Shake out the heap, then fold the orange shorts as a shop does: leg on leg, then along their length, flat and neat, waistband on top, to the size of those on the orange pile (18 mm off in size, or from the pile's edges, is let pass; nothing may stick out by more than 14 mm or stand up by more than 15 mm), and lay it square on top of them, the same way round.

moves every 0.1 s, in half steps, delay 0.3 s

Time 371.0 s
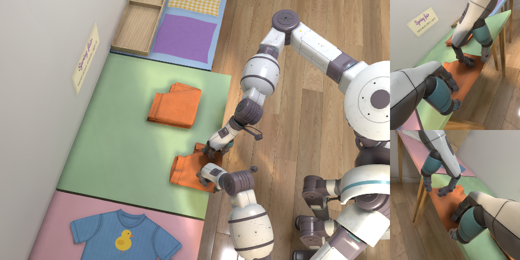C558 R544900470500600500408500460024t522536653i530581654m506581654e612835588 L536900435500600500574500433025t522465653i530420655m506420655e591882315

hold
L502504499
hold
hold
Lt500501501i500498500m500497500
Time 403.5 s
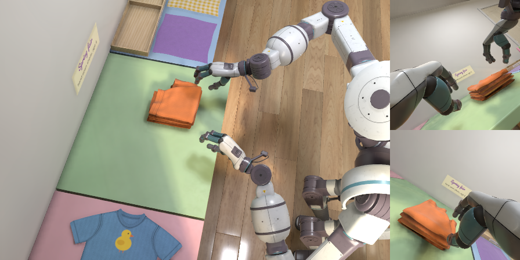C558 R529876542449586505415449511053t521521653i530595655m505595655e670840612 L532885473429554545546584471030t521467653i530417655m505416654e614921339

R467496509498510477500t500498500i500501500m501502500e441490487 L492500453501504502500
R468496508498510477500t500495500i500505500m501505500 L491500458501504502500
R470496507496510478500t500498500i500502500m500501500 L491498462501504502500
R473498508496510478500t500496500i500505500m500504500 L492500468500504500500
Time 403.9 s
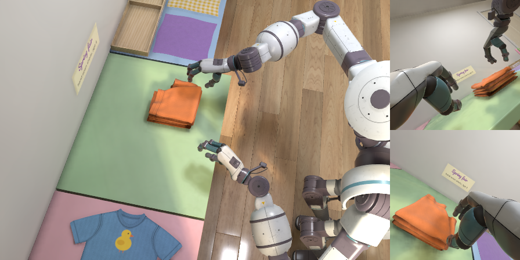C558 R523875544466594505408465518060t521518653i530598655m505599655e659839610 L531885463430554547544584470030t521467653i530417655m505416654e616913326

R473504508496508478500t500498500i500502500m500502500 L494500478
R473504508495508480500t500496500i500504500m500504500 L497500488500502500500
R476510509496508482500t500498500i500502500m500502500
R478514510496508482500t500496500i500503500m500504500
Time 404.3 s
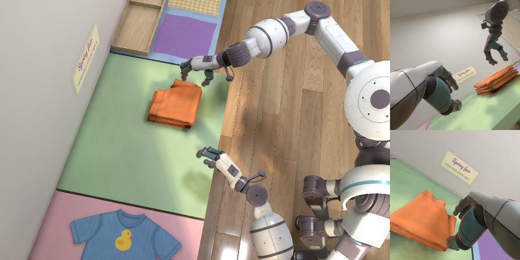C558 R518875546482598504405481525068t521514653i530602655m506602655e648837607 L529884456431553550543585468030t521467653i530417655m505416654e619908318

R481516507495506485500
R485516505496506486500t500497500i500503500m500503500
R490522502497506488500
R496528502498504492500e486500493
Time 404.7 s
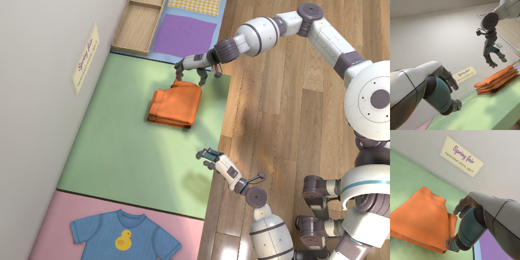C558 R513877547495600501405495530075t521510653i530606655m506606655e639837604 L529884455432553550542585468030t521467653i530417655m505416654e619907316

R500526500
hold
R500504500
hold
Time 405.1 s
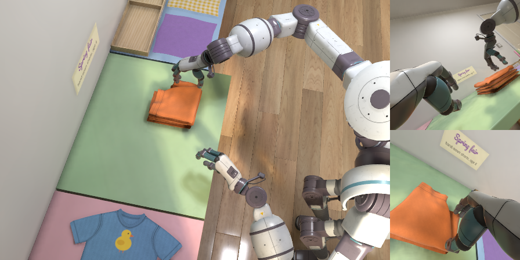C558 R512882547503600499406503533079t521509653i530608655m506608655e634838602 L529885455432553550543585468030t521467653i530417655m505416654e619907316

hold
R496502502
R495504503
R493506503
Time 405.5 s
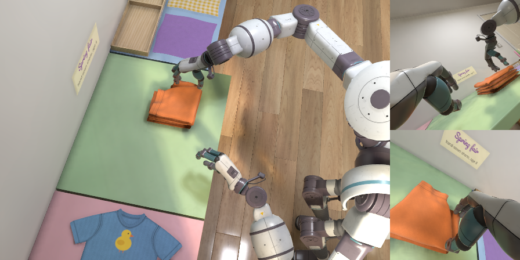C558 R512883547502600499406502533079t521509653i530608655m506608655e634838602 L529884455432553550542585468030t521467653i530417655m505416654e619907316

R493508503
R495512503
R498512501
R501512502
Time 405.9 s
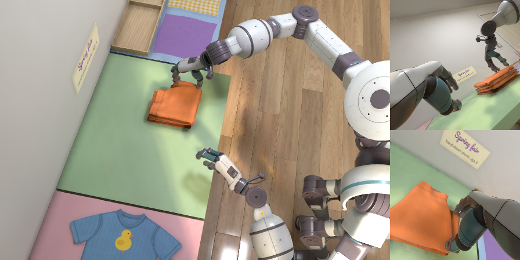C558 R511884548502600499406502533079t521509653i530608655m506608655e634838601 L529884455432553550543585468030t521467653i530417655m505416654e619907316

R501512502
R500514500
R500516500
R500514500
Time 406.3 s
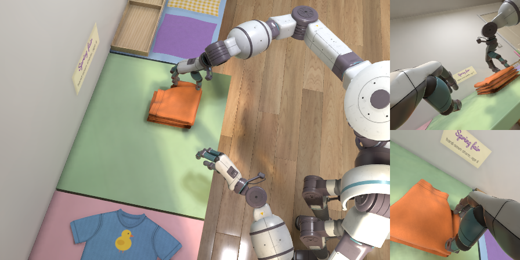C558 R510886548502600499406502533079t521509653i530608655m506608655e634839601 L529884455432553550542585468030t521467653i530417655m505416654e619907316

R500512500t501500500
R500508500t501500500
hold
Ri499500499
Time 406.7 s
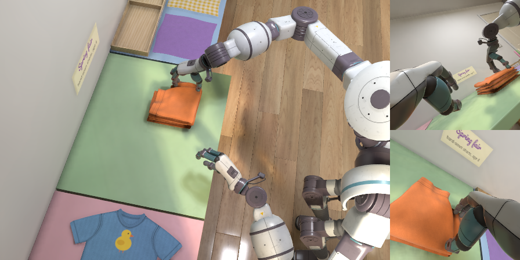C558 R510888548502600499406502533080t521508653i530608655m506608655e634840601 L529884455432553550542585468030t521467653i530417655m505416654e619907316

Rt501501500
hold
R500498500t501499500i500502500m500502500
R500482500
R498470501t501497500i500504500m500504500
R500468500i500502500m500502500
R499476498500498500500i500502500m500502500
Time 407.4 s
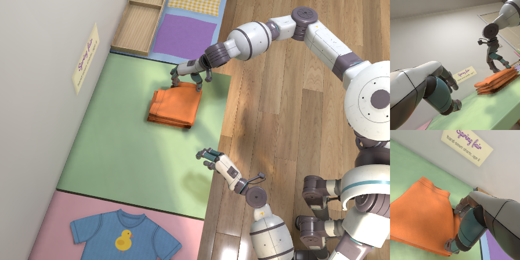C558 R510888548503600499406503533081t521507653i530608654m506608655e634841601 L529884455432553550542585468030t521467653i530417655m505416654e619907316

R495484494500496500500t500495500i500504500m500504500
R489490490500496500500t499497500i500502500m500502500e489490496
R486492484500496500500t499495500i500505500m500505500
R484492481500496500500t500499500i500501500m500502500
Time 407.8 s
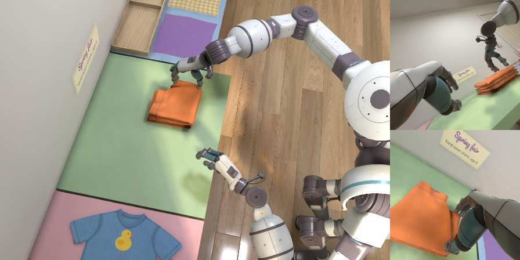C558 R510883548502600499406502533086t522505653i530612654m506611655e633839601 L529884455432553550542585468030t521467653i530417655m505416654e619907316

R481494478500494500500t500496500i500504500m500505500
R481496478t500498500i500502500m500502500
R481498478501496502500t500495500i500505500m500505500
R484498479501494502500t500493500i500507500m500507500
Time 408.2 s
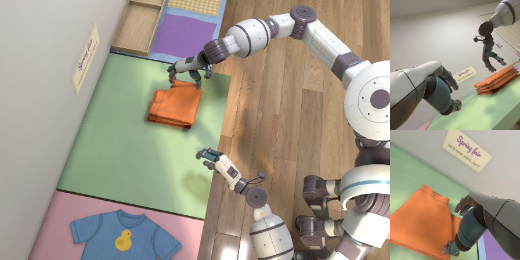C558 R508881545502600499405502530096t521500653i530616654m506616655e631838600 L529884455432553550542585468030t521467653i530417655m505416654e619907316

R484500481t500491499i500506501m500510500
R485502483498496501500t500492499i500505500m500509500
R485504483498496501500i500505499m500505500
R485504483500494500500
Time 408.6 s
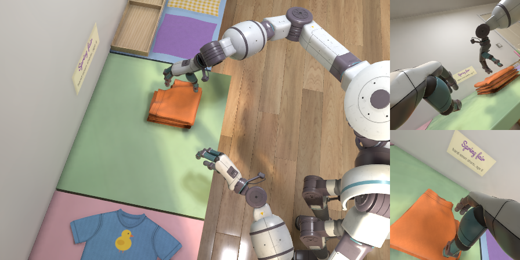C558 R504880541502600500404502526107t521494653i530622654m506622655e626838597 L529885455432553550543585468030t521467653i530417655m505416654e619907316

R485506483500494500500
R485506483501494502500
R485508483
R489512485500496500500e488500492
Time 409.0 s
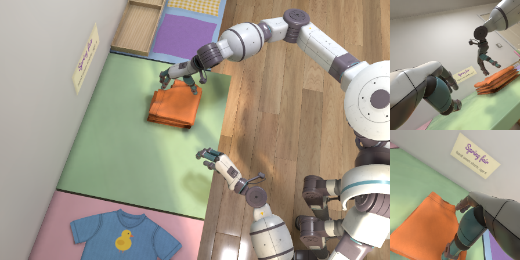C558 R501881537502600499403502523119t521487652i530628654m506630655e623839595 L529884455432553550543585468030t521467653i530417655m505416654e619907316

R494518492e494500496
R497520499
R500522500
R501522502
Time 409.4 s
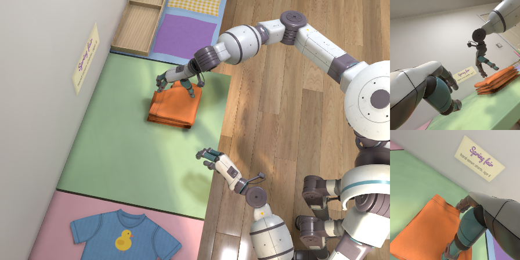C558 R498882534501600500402501520119t521486652i530630653m506630655e620840593 L529884455432553550543585468030t521467653i530417655m505416654e619907316

R500520500
R500516500
R500514500
R500510500
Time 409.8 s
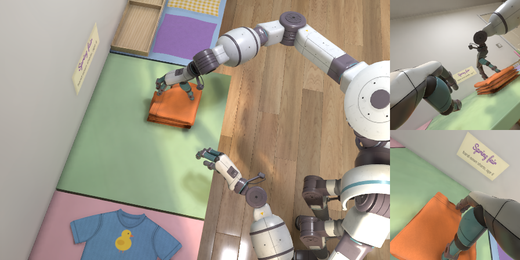C558 R498887534502600500402502519119t521486652i530630653m506630655e620841593 L529884455432553550542585468030t521467653i530417655m505416654e619907316

R500508500
hold
Rt501501500
hold
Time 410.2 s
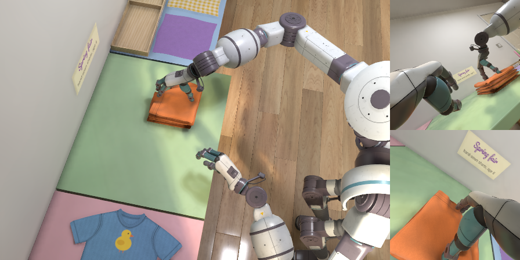C558 R498889534501600500402501519119t521486651i530630653m506630655e620842593 L529884455432553550542585468030t521467653i530417655m505416654e619907316

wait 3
R500486500t501502500m501500499
R500466500t501503500i500499500
R498460496t501503500
R498470490500498500500t499499501m500500501
R495480480500494500500i500501500e489488494
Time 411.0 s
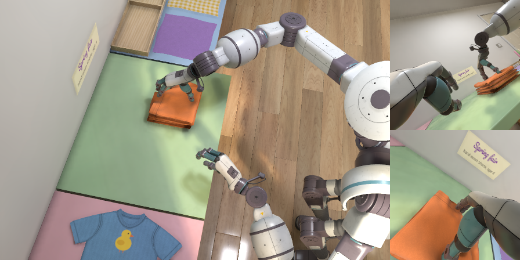C558 R498888534501600500402501519119t522486651i530630653m506630654e620842593 L529884455432553550542585468030t521467653i530417655m505416654e619907316

R493488470500494500500e482490489
R489490461500494500500e478494486
R490494459500494500500e477498484
R490498460500494500500
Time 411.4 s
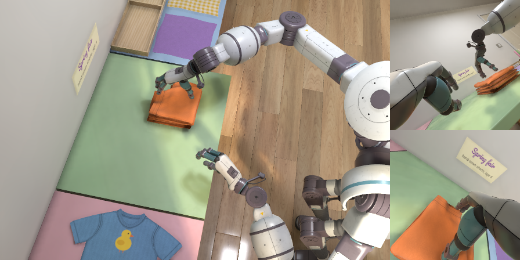C558 R498882532501600500402501519119t522487652i530629654m506630654e619840593 L529884455432553550542585468030t521467653i530417655m505416654e619907316

R492500464500494500500
R491504467500494500500
R492506468500494500500
R491510467500494500500
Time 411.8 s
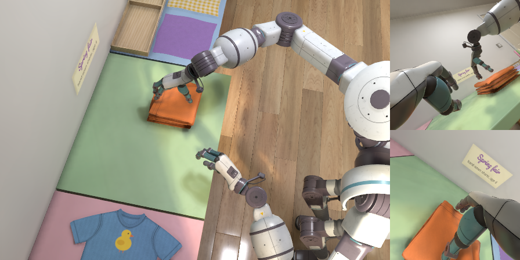C558 R496880524501600500401501514119t521487652i530630654m506630655e614839590 L529884455432553550542585468030t521467653i530417655m505416654e619907316

R492512468500494500500
R495516480
R500518491
R501520497
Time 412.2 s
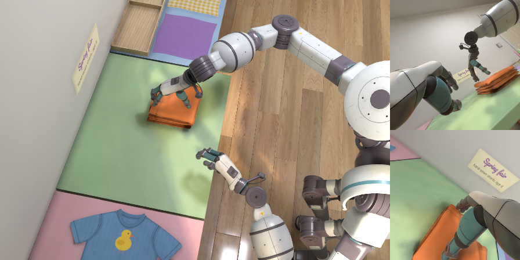C558 R494881518501600500400501510119t521487652i530630654m506630655e611840587 L529884455432553550543585468030t521467653i530417655m505416654e619907316

R500522500e503504501
R500522500
R500518500
R500516500
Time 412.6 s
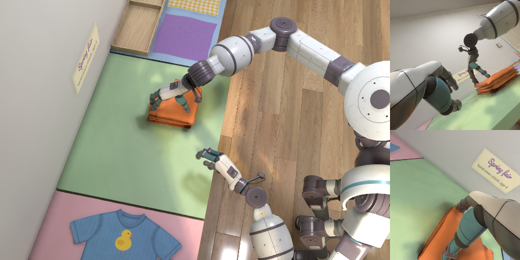C558 R493885514501600500400501508119t521487652i530630654m506630655e610842585 L529884455432553550542585468030t521467653i530417655m505416654e619907316

R500512500
R500508500
Rm499500500
Rt501500500
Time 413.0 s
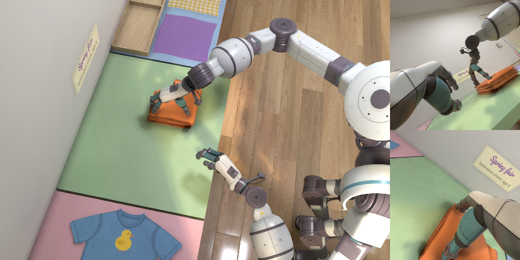C558 R493889514501600500400501508119t521487652i530630654m506630655e610843585 L529884455432553550542585468030t521467653i530417655m505416654e619907316

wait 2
R500492500
R500478500
R500464500m500500499
R500458500
